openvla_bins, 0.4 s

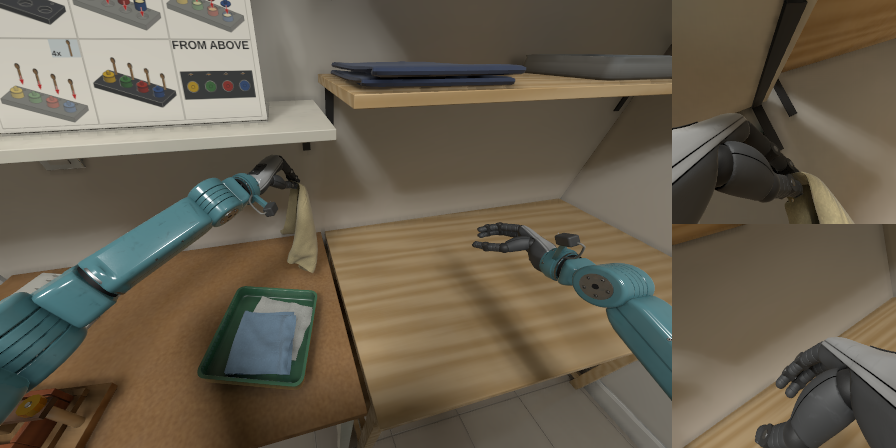R 364 34 560, -72 0 69, 60 -49 63, 45, tips 15 17 124, 21 77 125, 4 76 125. L -111 -110 588, 42 16 89, -10 99 -13, 0, tips 15 -40 126, 21 -51 126, 4 -48 124. Base. Head -12 38. Camera 592, 0 -79 -62

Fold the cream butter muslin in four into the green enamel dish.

128 128 128 128 128 128 119 128 128 128 128 128 128 128 128 128 180 126 127 128 137 135 0 128 128 128 128 128 128 128 128 128 128 128 128 128 128
